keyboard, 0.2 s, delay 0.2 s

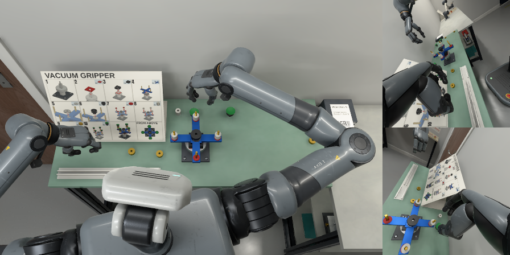R 38 874 544, 4 100 -8, -91 7 41, 34, tips 17 22 123, 26 72 125, 6 72 124, -13 40 66. L -339 934 383, 0 100 -1, -94 0 -34, 13, tips 17 -26 108, 26 -67 109, 6 -44 75, -13 -41 66. Camera 1141, 0 89 45, 100 0 0

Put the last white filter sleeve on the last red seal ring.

R> a22 f41 w24 k1 e16 x1
